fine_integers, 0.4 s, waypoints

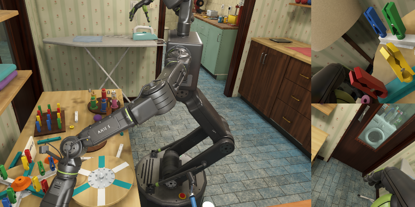R 286 -398 1207, 0 0 -100, 100 0 0, 96, tips 15 -12 123, 21 106 124, 4 106 125, -13 107 122, -28 104 102. L 389 737 795, 0 0 -100, -24 -97 0, 18, tips 15 -31 124, 24 -62 125, 7 -66 125, -10 -41 66, -21 -39 60. Base. Camera 99 1139 1437, 3 -87 -49, -100 -6 5
28639,-39837,120706,-22212,-22212,3,9600,1494,-1205,12306,2112,10567,12423,395,10634,12532,-1255,10670,12162,-2815,10436,10222,38931,73692,79486,31160,-3831,-3,1815,1522,-3068,12438,2356,-6206,12524,668,-6560,12539,-982,-4053,6602,-2135,-3933,6005,0,0,0

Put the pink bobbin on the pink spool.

28588,-39911,120694,-22205,-22207,-9,9600,1492,-1200,12307,2112,10562,12425,393,10631,12533,-1256,10666,12164,-2816,10434,10224,38914,73644,79334,31162,-3826,13,945,1595,-3793,12231,2351,-5740,12414,572,-6123,12356,-982,-4053,6402,-2135,-3933,5805,6,-1,2
